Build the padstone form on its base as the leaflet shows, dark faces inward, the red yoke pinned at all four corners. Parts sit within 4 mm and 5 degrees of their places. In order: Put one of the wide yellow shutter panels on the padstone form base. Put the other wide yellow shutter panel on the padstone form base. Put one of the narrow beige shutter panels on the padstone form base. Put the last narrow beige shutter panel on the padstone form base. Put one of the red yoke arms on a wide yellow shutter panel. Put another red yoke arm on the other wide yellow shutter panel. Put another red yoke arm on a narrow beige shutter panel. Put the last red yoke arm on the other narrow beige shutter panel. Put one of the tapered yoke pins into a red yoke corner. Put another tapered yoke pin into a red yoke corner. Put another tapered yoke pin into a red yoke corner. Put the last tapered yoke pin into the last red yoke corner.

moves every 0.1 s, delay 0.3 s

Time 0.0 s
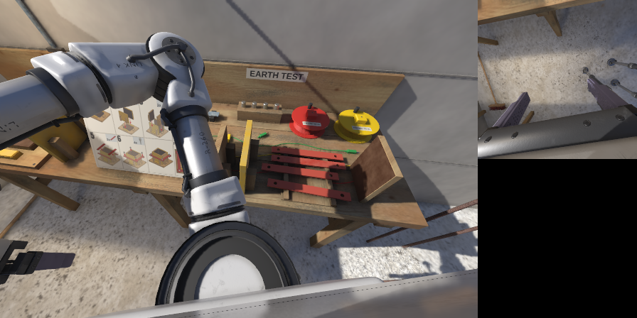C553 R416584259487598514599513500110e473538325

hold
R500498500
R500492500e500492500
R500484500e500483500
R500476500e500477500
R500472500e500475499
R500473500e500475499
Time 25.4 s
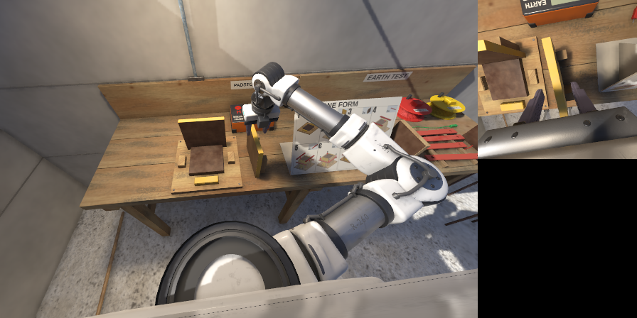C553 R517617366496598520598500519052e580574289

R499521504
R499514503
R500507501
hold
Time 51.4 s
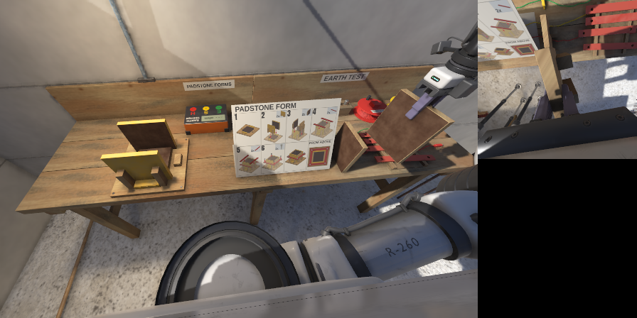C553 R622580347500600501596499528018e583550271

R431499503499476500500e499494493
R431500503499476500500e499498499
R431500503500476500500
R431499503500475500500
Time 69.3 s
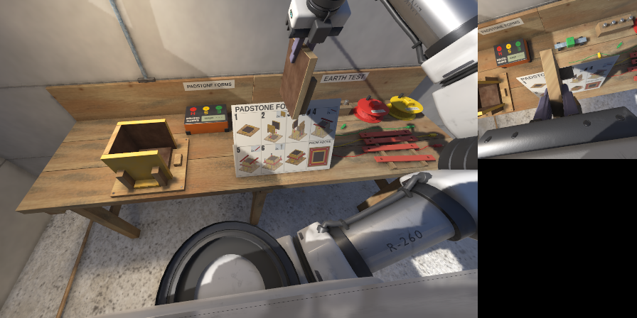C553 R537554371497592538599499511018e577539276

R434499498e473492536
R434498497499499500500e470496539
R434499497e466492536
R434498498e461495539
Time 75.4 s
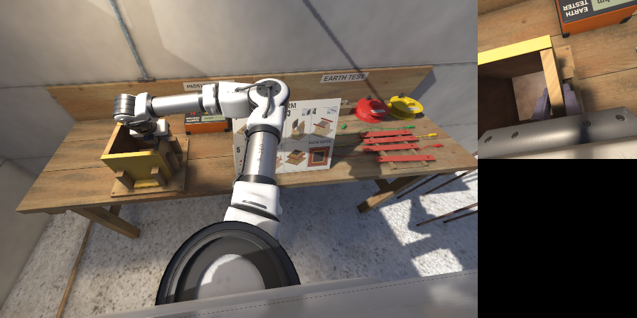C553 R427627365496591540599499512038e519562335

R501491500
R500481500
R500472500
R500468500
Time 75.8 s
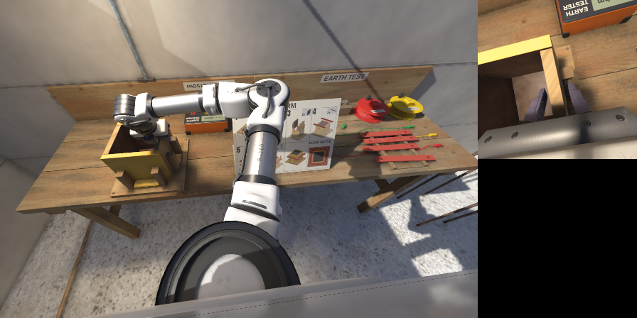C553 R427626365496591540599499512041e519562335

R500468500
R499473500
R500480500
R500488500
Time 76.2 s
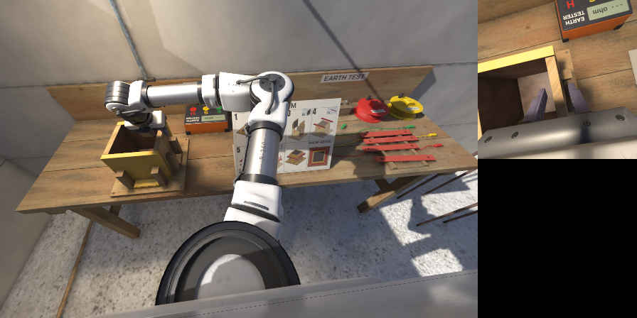C553 R427616366496591540599499512041e520557334

hold
hold
hold
hold
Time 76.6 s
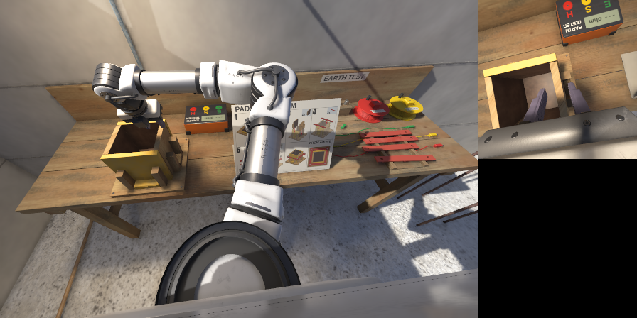C553 R427607366496591540599499512041e520552333

hold
B502496500
B506489500
B512481500
B517475500
B520469500
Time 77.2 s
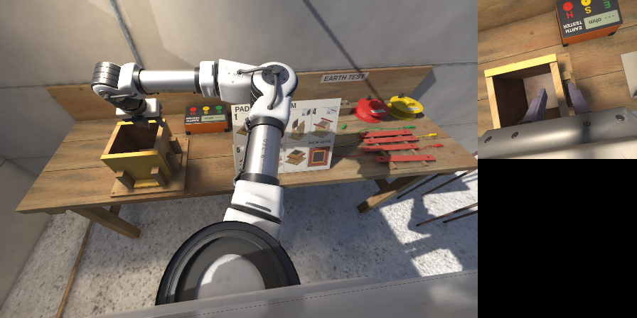C553 R427607366496591540599499512041e520552333

B523464500
B525460499
B526459499
B526459499
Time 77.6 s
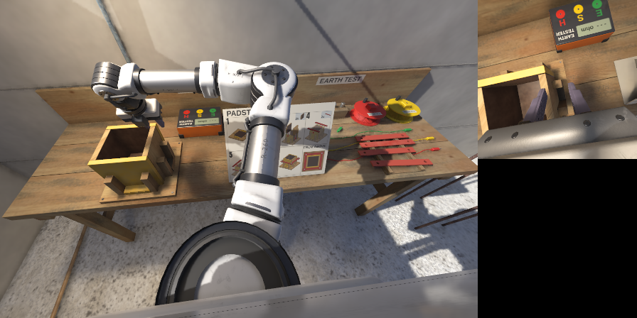C553 R427607366496591540599499512041e522552334

B525461500
B523464500
B520468500
B517473500
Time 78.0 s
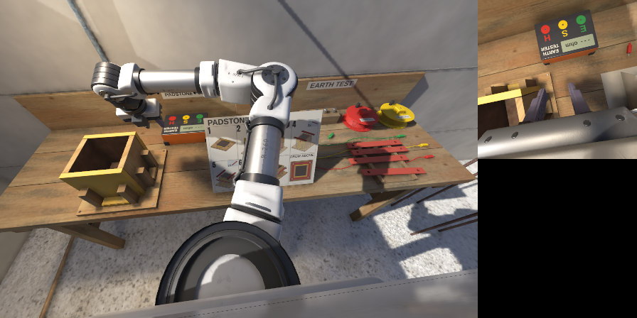C553 R427607366496591540599499512041e519552333

B513480500
B508488500
hold
hold
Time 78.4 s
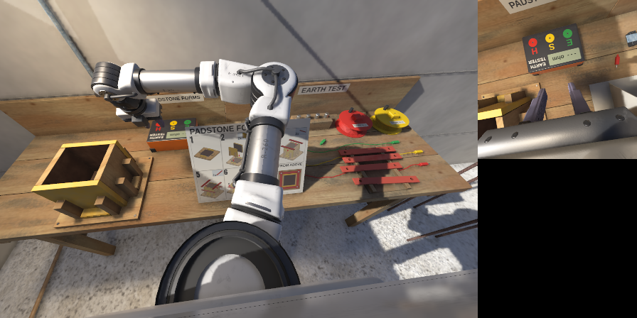C553 R427607366496591540599499512041e519552333

hold
hold
hold
R500492500
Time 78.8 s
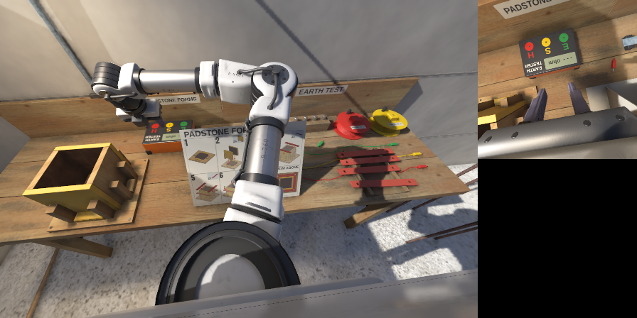C553 R427607366496591540599499512041e520552333

R501483499
R506472498
R513464497500499500500
R527460496500496498500
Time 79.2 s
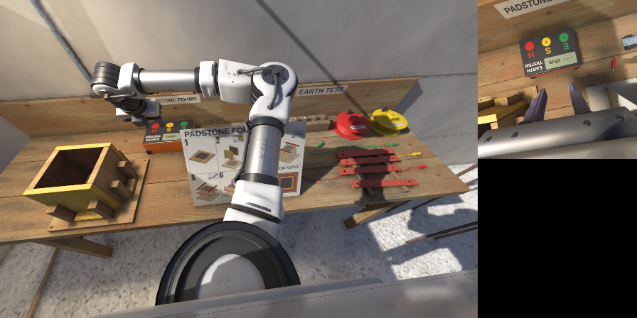C553 R427606366496591540599499512041e519552333

R541461493499492496500
R555471491499489494500
R564482489499488493500
R568492489499487493500
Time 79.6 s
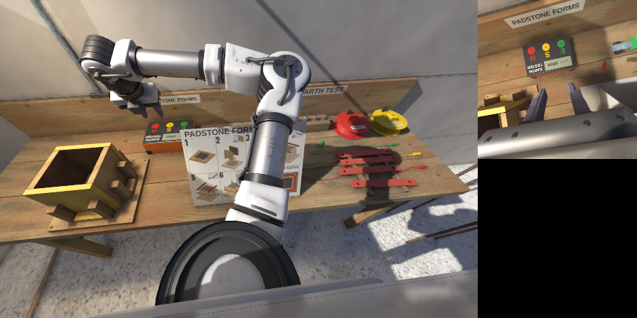C553 R433593365496591540599498514041e525546329

R569496489499487493500e557513467
R570499489498487493500
R570500489498487493500
R570502489498487493500
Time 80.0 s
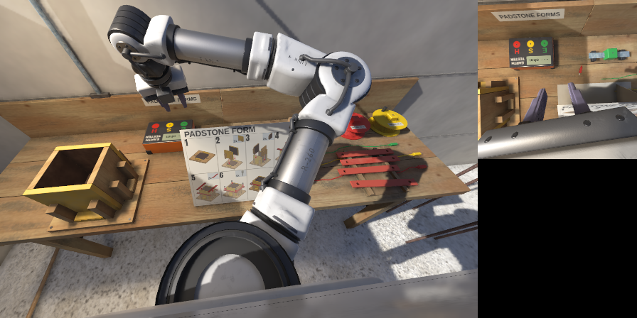C553 R457583361497592539595490530041e546543318

R569504489499487493500
R569506489499487493500
R569507489498487493500
R569508489498487493500
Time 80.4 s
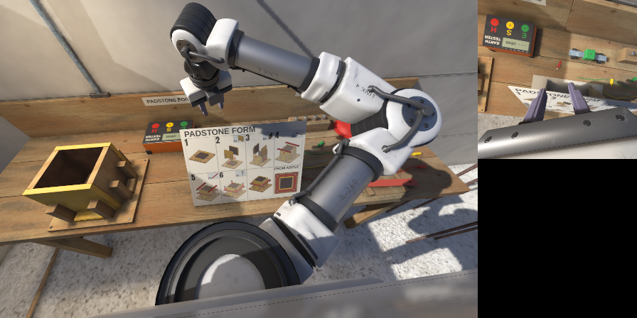C553 R486583356499593537586482548041e568550301

R569510489498487494500
R568512489498488494500e520516444
R568512489499488494500e514510444
R568513489499488494500e510512448
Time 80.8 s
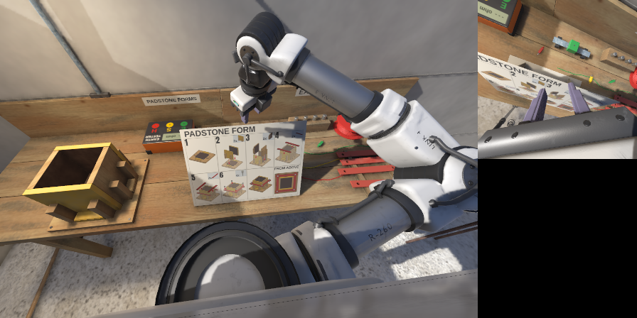C553 R514586351501594535574476563041e583561280

R568514489499489494500e507521455
R567516489498489494500
R567517489498488494500
R567516489498488494500
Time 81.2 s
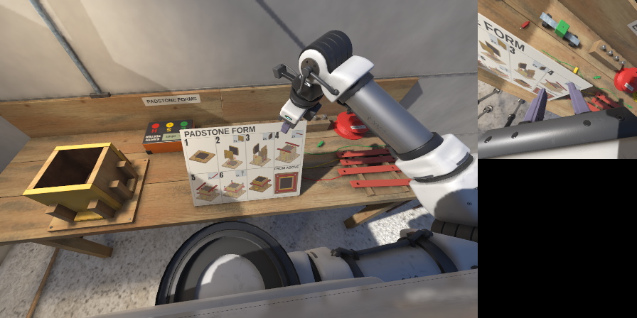C553 R542591347502594534559472575041e589568258

R567517489498488494500
R567517489498488494500
R567517489498487494500
R567517489498487494500
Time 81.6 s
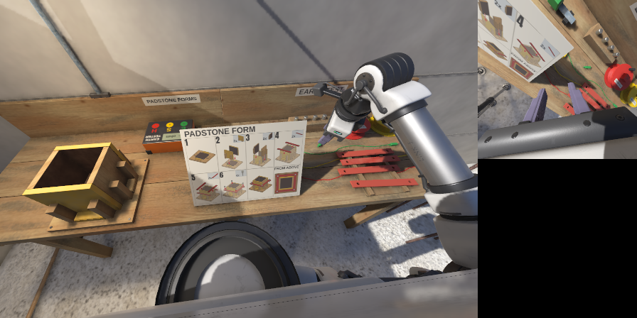C553 R574598342505595531542470586041e590577241

R566517489498487495500
R566518489498488494500
R566519490498487494500
R562526491498486494500
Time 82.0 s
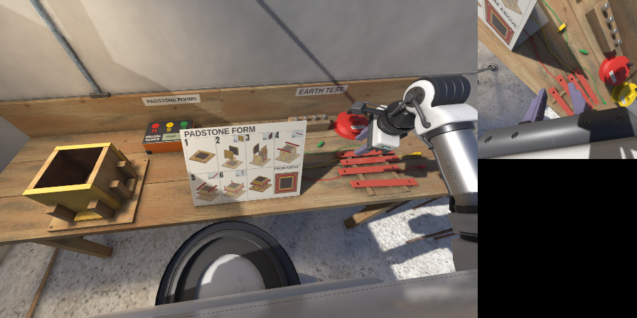C553 R598604338506595530525470592041e589580236

R557534491498486494500
R547544493499490495500
R536549495499495497500
R522547497500498498500
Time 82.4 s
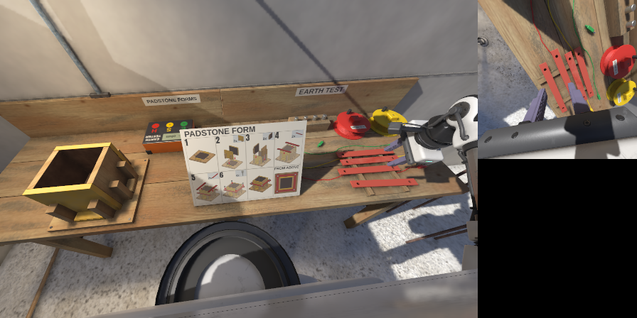C553 R625613333507596528506472596041e589582236

R511541499
R504529500
R501519501
R500509501
